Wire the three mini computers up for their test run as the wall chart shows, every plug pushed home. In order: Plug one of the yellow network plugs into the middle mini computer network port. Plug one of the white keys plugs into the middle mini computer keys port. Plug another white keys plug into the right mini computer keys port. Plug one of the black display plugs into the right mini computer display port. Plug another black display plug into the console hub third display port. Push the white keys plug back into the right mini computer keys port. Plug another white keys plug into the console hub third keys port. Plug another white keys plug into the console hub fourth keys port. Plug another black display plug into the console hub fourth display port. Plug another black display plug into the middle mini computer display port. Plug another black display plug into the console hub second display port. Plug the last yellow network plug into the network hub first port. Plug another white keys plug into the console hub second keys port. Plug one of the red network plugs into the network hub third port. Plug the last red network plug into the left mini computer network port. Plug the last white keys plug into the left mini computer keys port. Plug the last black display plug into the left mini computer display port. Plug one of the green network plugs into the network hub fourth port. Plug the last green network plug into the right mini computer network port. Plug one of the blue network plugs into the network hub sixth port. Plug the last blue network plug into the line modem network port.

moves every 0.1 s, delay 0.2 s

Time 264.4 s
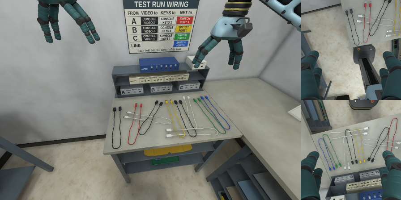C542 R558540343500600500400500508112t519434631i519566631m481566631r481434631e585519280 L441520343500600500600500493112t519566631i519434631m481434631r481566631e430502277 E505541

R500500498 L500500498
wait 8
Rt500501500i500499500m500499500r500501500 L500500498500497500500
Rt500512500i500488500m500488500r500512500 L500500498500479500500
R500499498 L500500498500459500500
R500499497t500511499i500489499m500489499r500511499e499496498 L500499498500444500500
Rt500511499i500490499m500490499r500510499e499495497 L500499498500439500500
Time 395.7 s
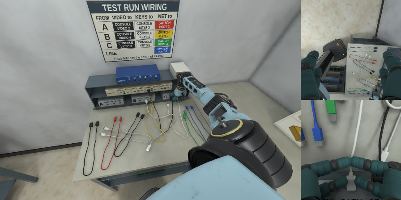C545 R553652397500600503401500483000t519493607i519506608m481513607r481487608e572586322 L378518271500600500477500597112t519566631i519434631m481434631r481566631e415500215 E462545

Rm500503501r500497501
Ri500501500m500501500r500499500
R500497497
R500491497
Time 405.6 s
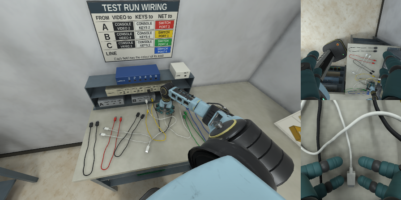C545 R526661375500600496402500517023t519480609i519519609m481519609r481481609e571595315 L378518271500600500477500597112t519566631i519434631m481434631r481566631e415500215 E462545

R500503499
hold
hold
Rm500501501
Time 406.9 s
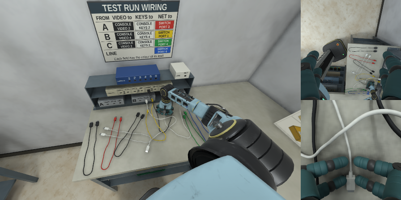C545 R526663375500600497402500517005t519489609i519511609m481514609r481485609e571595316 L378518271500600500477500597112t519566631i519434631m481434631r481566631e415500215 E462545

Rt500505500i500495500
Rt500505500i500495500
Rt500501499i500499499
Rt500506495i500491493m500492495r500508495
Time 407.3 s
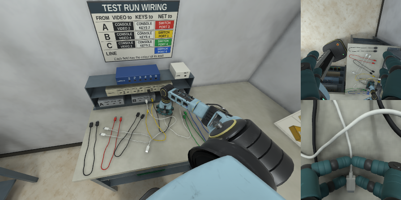C545 R526663375500600497402500517000t519494610i519508610m481515608r481485608e571595315 L378518271500600500477500597112t519566631i519434631m481434631r481566631e415500215 E462545

Rt500510490i500485486m500485489r500515489
Rt500513488i500481482m500482485r500519485
Rm500483486r500517486
Ri500482484m500484487r500517487
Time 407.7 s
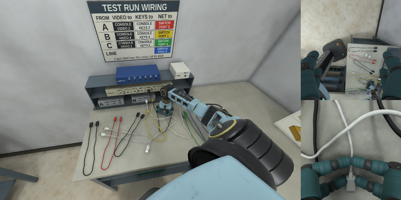C545 R526663375500600497402500517000t519495609i519507609m481513608r481486608e571595315 L378518271500600500477500597112t519566631i519434631m481434631r481566631e415500215 E462545

hold
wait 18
R500494499
R500487499
R500476499
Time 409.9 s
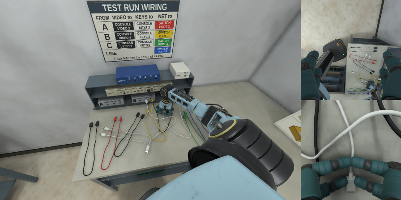C545 R526663375500600497402500517000t519495609i519506609m481513607r481487607e571595315 L378518271500600500477500597112t519566631i519434631m481434631r481566631e415500215 E462545

R499467498
R499458498
R499450498
R499441498500497500500
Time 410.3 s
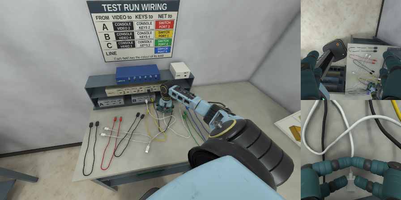C545 R526655375500600497402500517000t519495609i519506609m481513607r481487607e573593316 L378518271500600500477500597112t519566631i519434631m481434631r481566631e415500215 E462545

R498435498501492500500
R492436497502484500500
R485442496504478500500
R473463499504476500500
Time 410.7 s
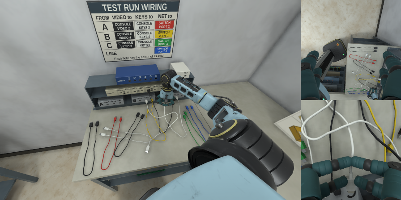C545 R525636375500600498401500512000t519495609i519506609m481513607r481487607e576588318 L378518271500600500477500597112t519566631i519434631m481434631r481566631e415500215 E462545

R465485505504479500500
R468503514502486500500
R477511522
R487512522
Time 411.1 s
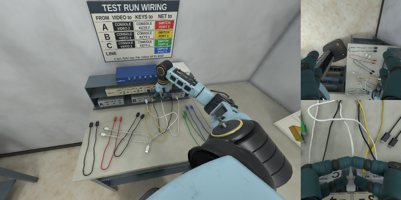C545 R516625376500600503401500486000t519495609i519506609m481513607r481487607e573585322 L378518271500600500477500597112t519566631i519434631m481434631r481566631e415500215 E462545

R494509518
R498505510
hold
R500500501
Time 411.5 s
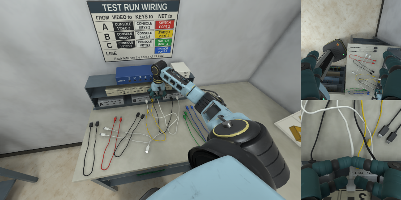C545 R512628383500600503402500483000t519495609i519506609m481513607r481487607e563586325 L378518271500600500477500597112t519566631i519434631m481434631r481566631e415500214 E462545

hold
hold
hold
hold
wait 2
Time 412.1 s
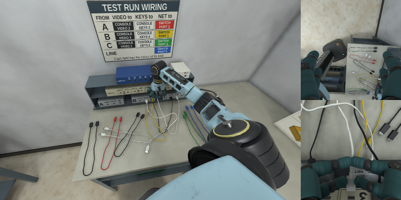C545 R512629384499600503402500483000t519495609i519506609m481513607r481487607e562586325 L378518271500600500477500597112t519566631i519434631m481434631r481566631e415500215 E462545

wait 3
R499499502
R499498505499501500500
R498498506
R499499506
R499499506
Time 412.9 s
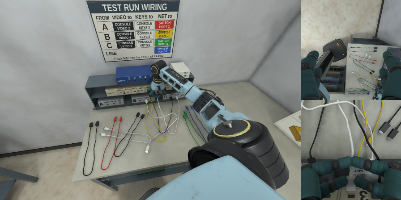C545 R511629385499600503401500483000t519495609i519506609m481513607r481487607e561585326 L378518271500600500477500597112t519566631i519434631m481434631r481566631e415500215 E462545

R499499506
R499498506
R499498507
R499498508
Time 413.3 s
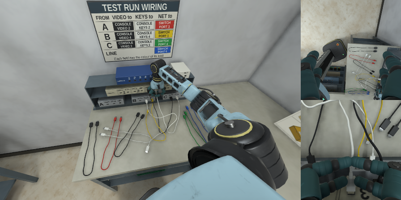C545 R511629387500600502401500484000t519495609i519506609m481513607r481487607e559585327 L378518271500600500477500597112t519566631i519434631m481434631r481566631e415500215 E462545

R498499510
R498499510
R499500510
hold
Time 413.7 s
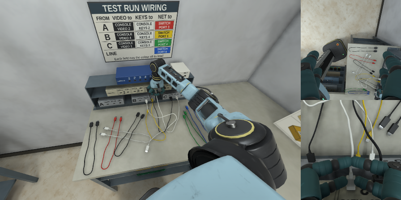C545 R510628390499600503401500484000t519495609i519506609m481513607r481487607e556584329 L378518271500600500477500597112t519566631i519434631m481434631r481566631e415500216 E462545

R500500506
R500500502
R501500499
R501500498
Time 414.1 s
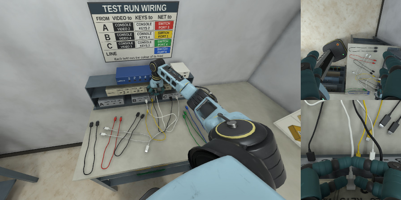C545 R510628391500600503401500484000t519495609i519506609m481513607r481487608e555584330 L378518271500600500477500597112t519566631i519434631m481434631r481566631e415500217 E462545

hold
hold
hold
hold
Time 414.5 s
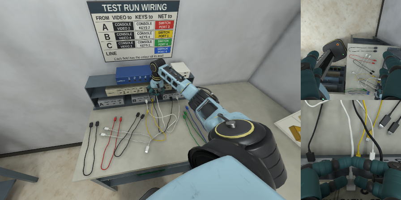C545 R510628389499600503401500484000t519495609i519506609m481513607r481487608e557584328 L378518271500600500477500597112t519566631i519434631m481434631r481566631e415500216 E462545

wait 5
Rt500511490i500483484m500485488r500516487
Rt500503495i500492491m500491493r500510493
Rt500492499i500505498m500500499r500500499
Rt500489500i500512500m500505501r500495501
Rt500487502i500513502m500506502r500495502
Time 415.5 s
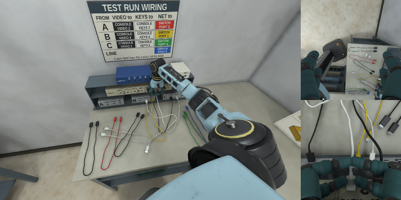C545 R510628389499600503401500484000t519495608i519506609m481513607r481487608e557584328 L378518271500600500477500597112t519566631i519434631m481434631r481566631e415500215 E462545

Rt500492502i500509502m500505502r500495502
Rt500497501i500503501m500502501r500498501
hold
R501497497
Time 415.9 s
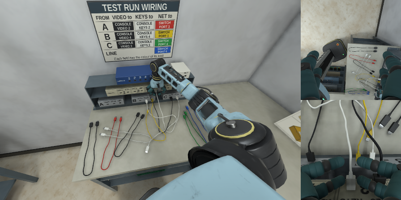C545 R510628389499600502401500484019t519482609i519518609m481518609r481482609e557584327 L378518271500600500477500597112t519566631i519434631m481434631r481566631e415500215 E462545

R501491496
R501486492t500497500i500503500m500502500r500498500
R503482482
R504484469500496500500m500502500
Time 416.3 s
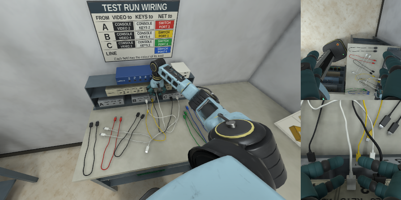C545 R511627389500600502401500484020t519482609i519518609m481519609r481481609e557584327 L378518271500600500477500597112t519566631i519434631m481434631r481566631e415500215 E462545

R504489456500488500500
R502497447499477500500e536497488
R500504444498465500500e536492489
R499509446497455499500
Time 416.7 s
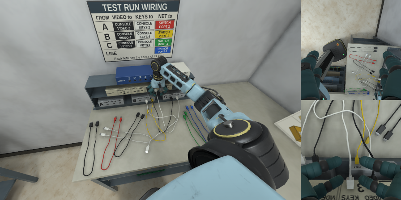C545 R512622381499600503402500479026t519479609i519521609m481521609r481479610e565584325 L378518271501600500477500597112t519566631i519434631m481434631r481566631e415500215 E462545

R497512450497449499500
R497513456497447499500
R496514461498447499500
R496515464498447499500
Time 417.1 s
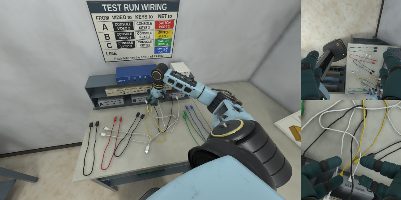C545 R511624363499600502422501437026t519479609i519521609m481521609r481479610e576582322 L378518271501600500477500597112t519566631i519434631m481434631r481566631e415500215 E462545

R495516466498447499500
R495516469499447499500
R493517470499447499500
R492518470500447499500
